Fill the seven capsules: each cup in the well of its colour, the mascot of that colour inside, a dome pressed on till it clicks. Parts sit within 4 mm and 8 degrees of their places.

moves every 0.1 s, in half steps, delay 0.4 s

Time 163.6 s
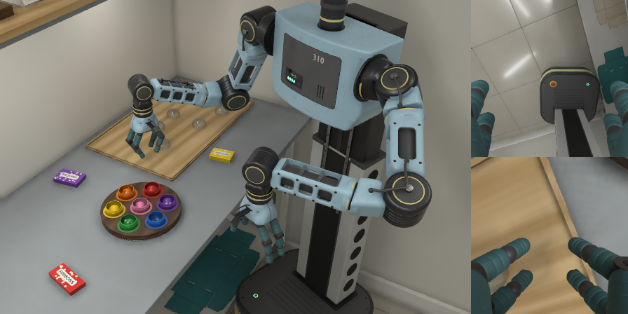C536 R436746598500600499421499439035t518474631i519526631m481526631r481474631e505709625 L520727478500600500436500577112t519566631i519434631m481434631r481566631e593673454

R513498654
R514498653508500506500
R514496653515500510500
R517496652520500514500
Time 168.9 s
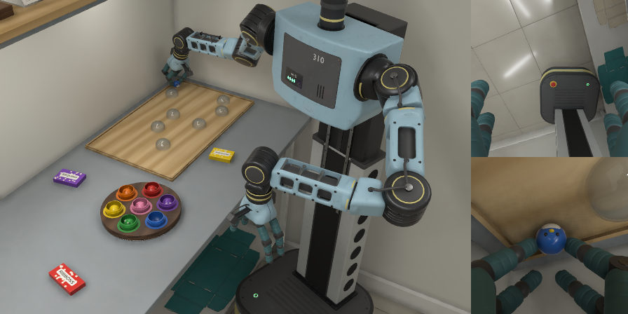C536 R445751725475591532421500439022t518482631i519521631m481511629r481486629e517689660 L520727478500600500436500577112t519566631i519434631m481434631r481566631e593673454

R502458480500504500500
R503474455500506500500
R504486429500508500500e533528477
R504494402496508499500
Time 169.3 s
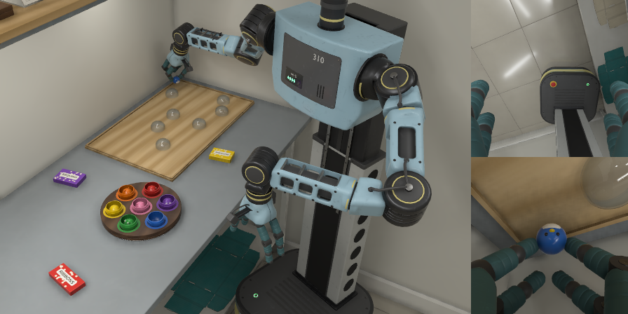C536 R445744725475591532421500439022t518483631i519521631m481510628r481488629e519687661 L520727478500600500436500577112t519566631i519434631m481434631r481566631e593673454

R504498377489508495500
R503500365484508491500
R503502355481508489500
R504502353479508488500
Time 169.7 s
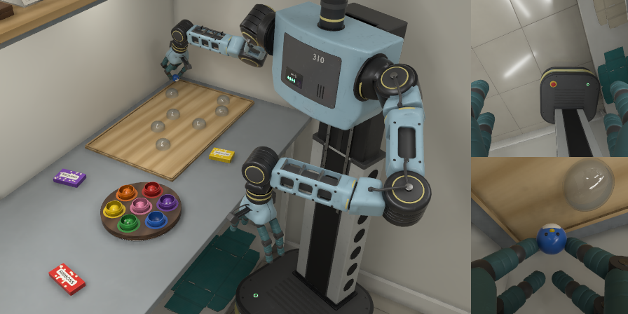C536 R445741716477591533418500442022t518483631i519521631m481510628r481488629e524690658 L520727478500600500436500577112t519566631i519434631m481434631r481566631e593673454

R503502352478508487500
R504502353476508485500
R504502353476508485500
R504502353475508487500
